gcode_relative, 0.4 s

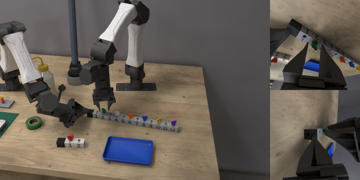R 279 88 32, -18 88 -45, -7 44 89, 0. L 285 159 46, 26 4 -96, -17 98 0, 32. Camera 1117 256 710, -82 3 -57, 3 100 1

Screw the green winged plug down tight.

T2 G91 G1 X0.6 Y-3.3 Z-0.8 A-0.3 B0.1 C40.3 S32.5
